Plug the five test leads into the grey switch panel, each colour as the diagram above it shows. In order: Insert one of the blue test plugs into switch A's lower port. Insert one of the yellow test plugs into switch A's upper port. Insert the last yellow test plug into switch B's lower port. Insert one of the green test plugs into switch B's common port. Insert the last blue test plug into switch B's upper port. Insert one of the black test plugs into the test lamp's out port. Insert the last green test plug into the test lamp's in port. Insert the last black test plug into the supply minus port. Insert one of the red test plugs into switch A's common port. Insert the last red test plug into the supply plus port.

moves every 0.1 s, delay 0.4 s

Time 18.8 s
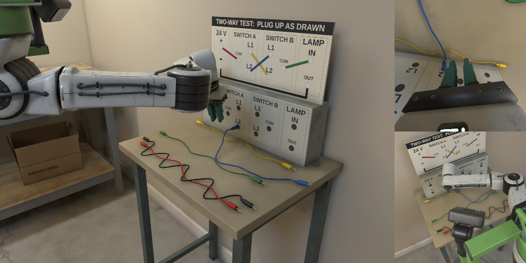C523 R516603518521596520414509551019e493545422

R475503531495473493500e488493530
R478504531496474493500e487498529
R485508531497476493500e487504525
R493507530499478493500e488502522
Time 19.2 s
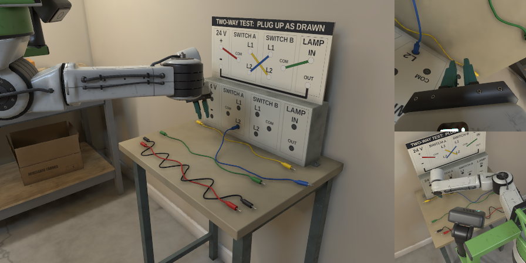C523 R502604531522596517402521503019e489543435

R500513528499481494500e487506522
R505509525500485495500
R504509518500490496500
R504506510500494497500
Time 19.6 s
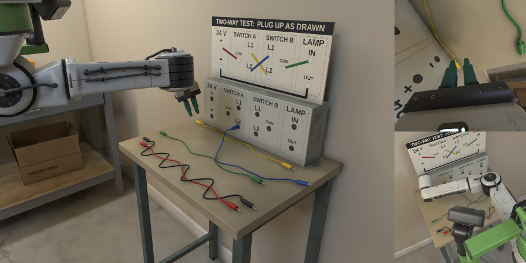C523 R493606545525595520412531465019e484541447

R502502504
hold
hold
hold
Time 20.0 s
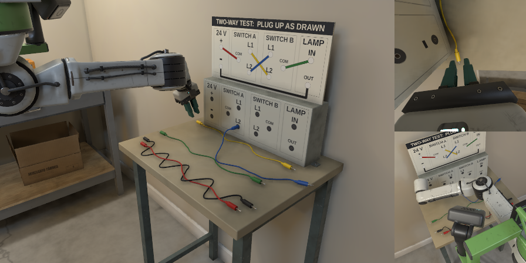C523 R494611555527593525425537445019e478544455

hold
hold
hold
R505510502
R509520503
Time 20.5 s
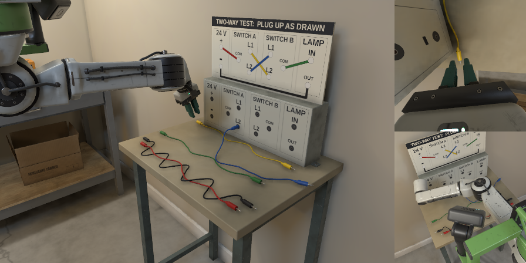C523 R494612556528593525426538444019e478544456

R510522503
R508516503
R504510502
R502505501501500501500
R500501499501500503500
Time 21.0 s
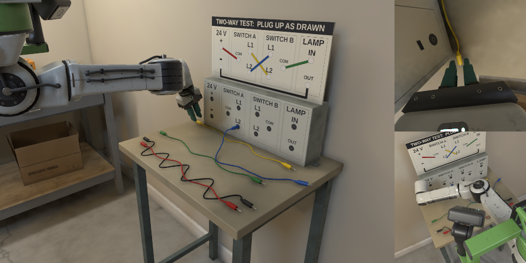C523 R497618557528593525426537444019e477547457

R499500498501499505500
R496501497502497510500
R494501495504496516500
R493501494504496519500
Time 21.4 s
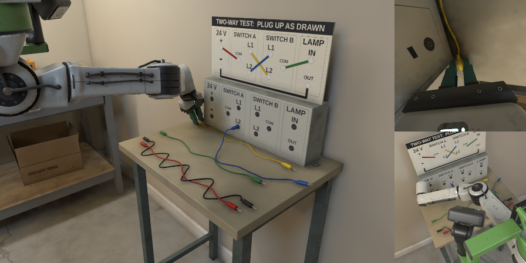C523 R498622558527593526426537444019e475550459

R493501495504496518500e505504492
R493501496503497515500
R494500496502499511500
R497500498501500506500
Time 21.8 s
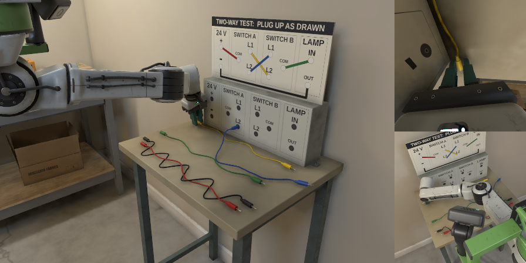C523 R497622557512595530423528442019e477552455

hold
hold
hold
R499500500500500500481
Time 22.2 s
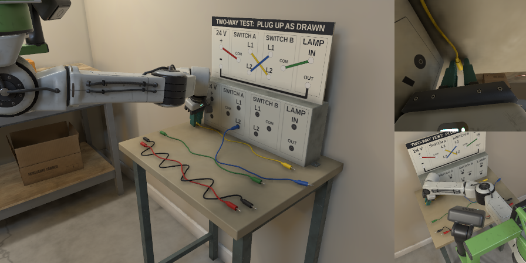C523 R495622555489593534421513440019e479554452

hold
hold
hold
hold
hold
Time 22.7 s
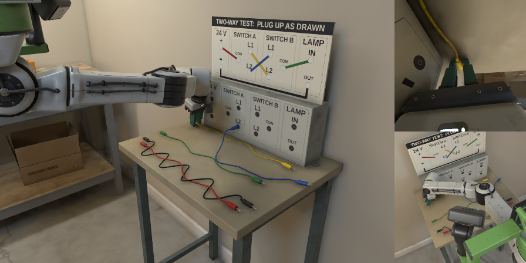C523 R495622555489593534421512440019e479554452

R500498499
R499491496
R499482492500502500500
R498474485500508501500
R497469480499514501500e518482472
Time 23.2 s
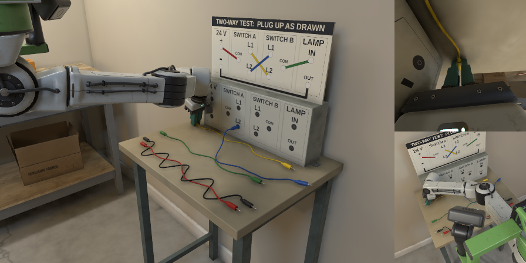C523 R494622555488593534421512440011e479554452

R498467476499520502500e518479469
R498467473499526502500
R501469471499529502500
R506473470499530503500
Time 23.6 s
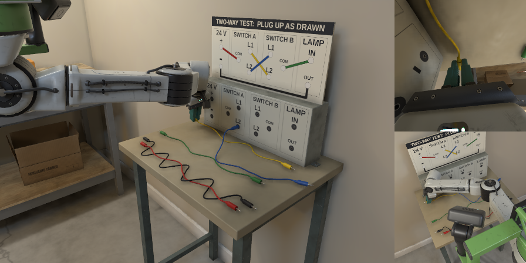C523 R494613550491593535416512447011e483551447

R514478470500530503500e509486473
R521482470500531503500
R527486470500531502500
R530488470500530502500
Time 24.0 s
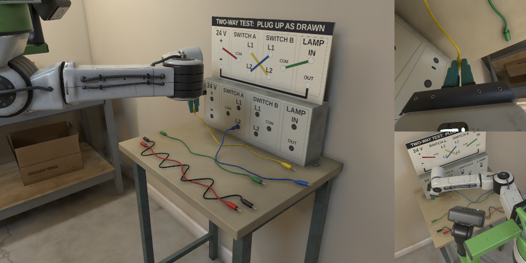C523 R494600538502593536402509483011e490543433

R532489470501530502500e505493480
R532490471501530502500e503493482
R532495476501527502500e503497486
R531500482501524502500e501500494
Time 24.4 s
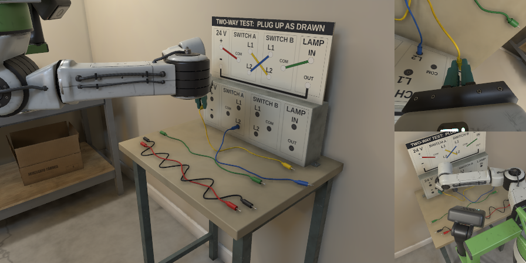C523 R504592525514594532404505528011e494538421

R528505489501518501500
R524507497501513500500
R517506502500507500500
R510503503500503500500
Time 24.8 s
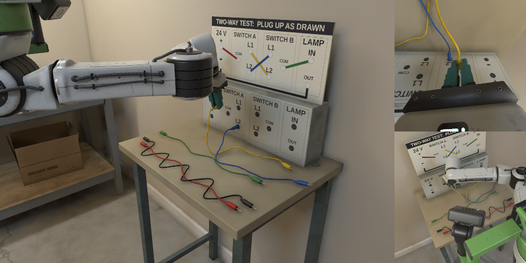C523 R516589515522594526421501562011e495536414

R505501502
hold
hold
hold
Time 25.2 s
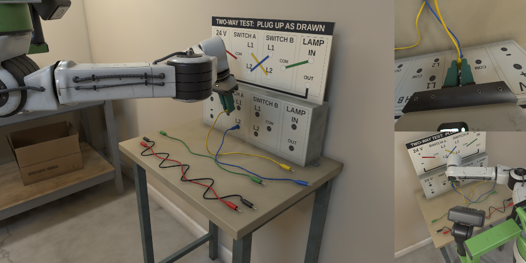C523 R527592513526594522436500577011e495538415

R502499502
R505499504
R507499506500500499500
R508499507
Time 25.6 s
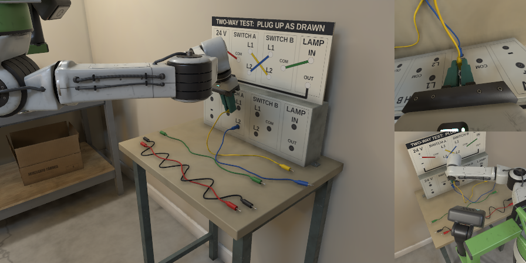C523 R528592514526594522436500577011e495538416

R509498508501500499500
R510498509
R509497508501499498500
R508497507e500497503
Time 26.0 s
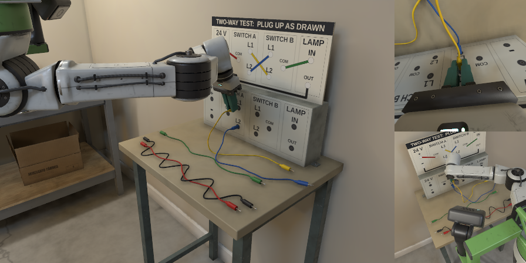C523 R530592515527594522437500577011e494538418

Re501497502
R506497505
R503498503502500498500
R500499500502500499500
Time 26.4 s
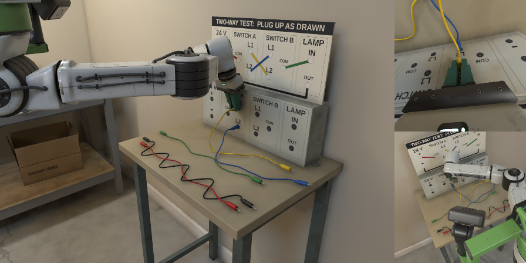C523 R533592517527594521436501577011e493538422

R499499500
R499499500
hold
hold
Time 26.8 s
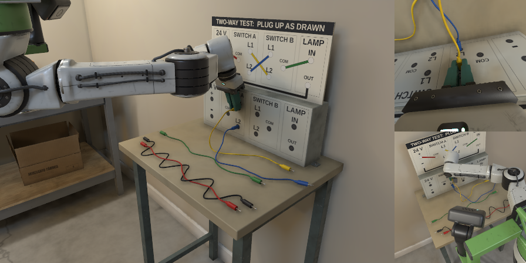C523 R533592517527594520437501577011e493538423

R499499500500499500515
hold
hold
hold
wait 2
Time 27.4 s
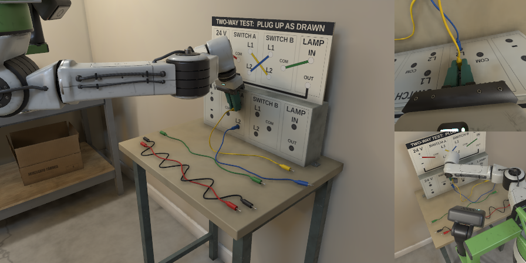C523 R533592517527594522436500577011e494538421

R499498499
R497495497500501500500
R495491492500504500500
R493486484500507500500
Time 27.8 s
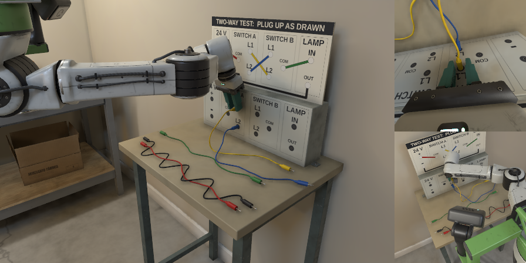C523 R533592518527594522436500577026e494538421

R494485474500512501500e503489479
R498487465501519501500e504490472
R506492458501525500500e502494471
R514499454501528500500e502499473
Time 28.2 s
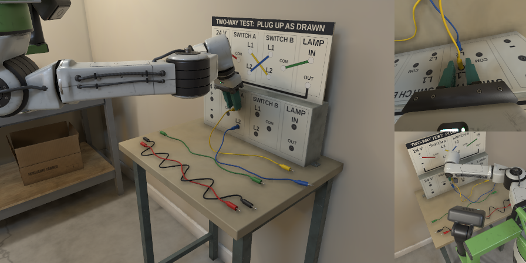C523 R531590516527594521438500578026e494537420

R521506454501530501500e500504477
R526508457501531500500e501505482
R529514458500530500500e501509487
R530511458501530500500e501506489
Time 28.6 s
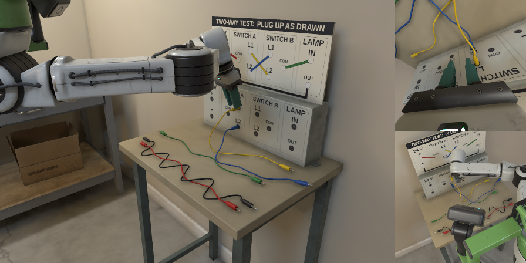C523 R531585504531594516456499590026e495533409

R529514458501530500500e500510491
R529515462501529499500e500509495
R527519469501527499500
R525524477501525499500
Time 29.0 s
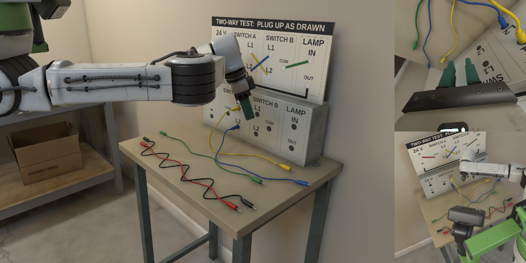C523 R542588483535594501505497600026e496536400

R523527487500522499500
R520532495500520500500
R517529499500516499500e497513527
R512521500500511499500
